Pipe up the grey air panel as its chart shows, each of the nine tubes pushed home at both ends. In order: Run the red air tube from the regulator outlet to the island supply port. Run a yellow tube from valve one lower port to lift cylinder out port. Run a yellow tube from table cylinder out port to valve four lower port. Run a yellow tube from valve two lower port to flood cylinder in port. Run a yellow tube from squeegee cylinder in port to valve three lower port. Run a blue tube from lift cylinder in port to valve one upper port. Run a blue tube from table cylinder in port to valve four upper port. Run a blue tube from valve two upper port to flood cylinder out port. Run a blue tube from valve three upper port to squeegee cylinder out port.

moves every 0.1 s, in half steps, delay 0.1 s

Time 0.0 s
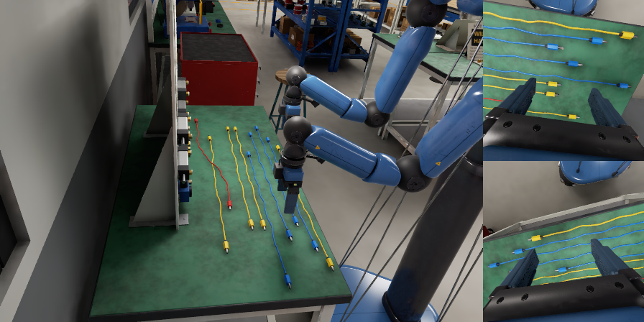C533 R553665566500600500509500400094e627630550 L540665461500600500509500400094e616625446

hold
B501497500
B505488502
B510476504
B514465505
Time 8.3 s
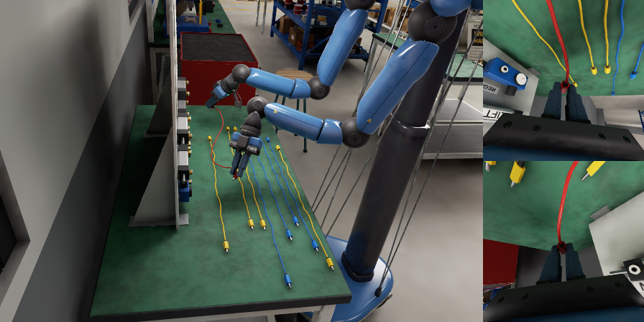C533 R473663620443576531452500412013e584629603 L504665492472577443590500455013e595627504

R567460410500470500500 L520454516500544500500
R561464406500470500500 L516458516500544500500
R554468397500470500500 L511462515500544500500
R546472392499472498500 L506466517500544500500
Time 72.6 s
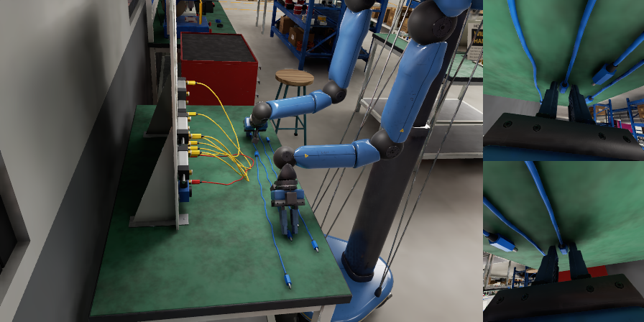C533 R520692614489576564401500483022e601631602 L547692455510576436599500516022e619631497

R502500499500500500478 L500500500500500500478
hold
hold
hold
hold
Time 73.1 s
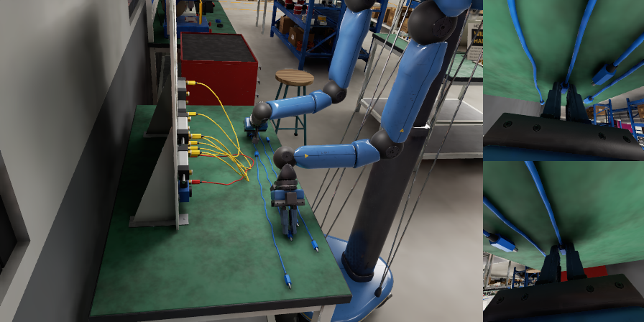C533 R520692614489576564401500483014e601631602 L547692455510576436599500516014e619631497

hold
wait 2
R500474494500488500500 L499474504500512500500
R500446487500476500500 L497448509500524500500
R499426477500466500500 L494430513500534500500
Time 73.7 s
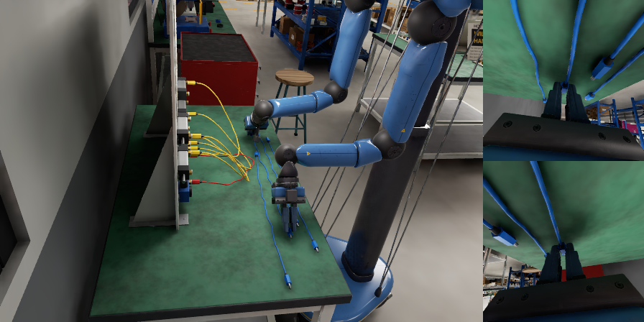C533 R520688613485577563403500477013e603631602 L546688456506576436600500509013e621631497

R494416464500458500500 L489420516500540500500
R489416449500452500500 L481418519500546500500
R483422436500450500500 L471424520500550500500
R476432424502448499500 L463434521500550500500
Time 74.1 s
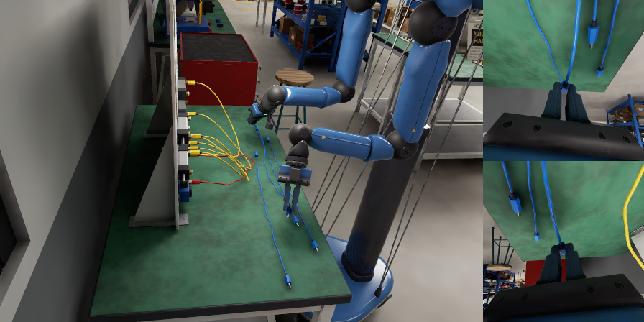C533 R519671603465577554416499446013e611631605 L543671460485577438597500477013e630631497

R473440414502448499500 L457440523500550500500
R470446405500448500500 L453446524500550500500
R468452399498448501500 L449452525500550500500
R466456393498450501500 L448458526498550501500
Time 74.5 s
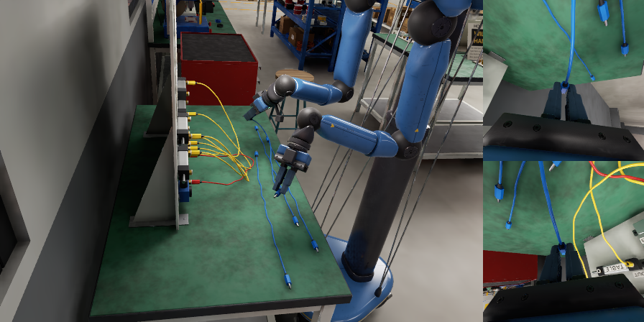C533 R513658583447576537443500418013e609631606 L533658465463577448582500442013e633631497

R464460386500450500500 L444462527500550500500
R462468382500450500500 L440466529500550500500
R460476381500452500500 L434470530500550500500
R456486382500456500500 L431480534500548500500
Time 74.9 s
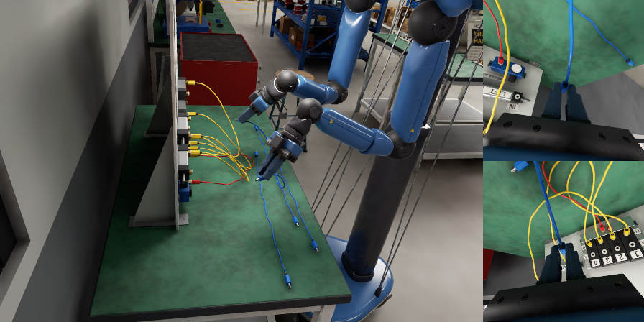C533 R505650558437576515478500402013e601631600 L520650471446577465554499416013e629631497

R450494384497460499500 L426488531500546500500
R438506396497464499500 L415498524500540500500
R424518412498470501500 L405506517502532499500
R417530435498480501500 L401512508502522499500
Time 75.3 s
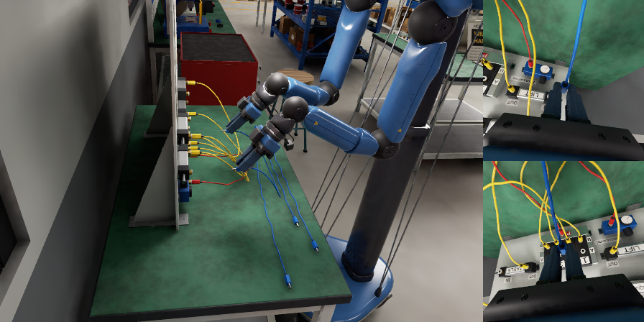C533 R493649534436577496507500400013e589629589 L502648477438577484524499403013e616631496

R418534458500488500500 L410518501500514500500
R434532478 L429518496
R453524491 L452512495501502502500
R476512498498500501500 L478504497
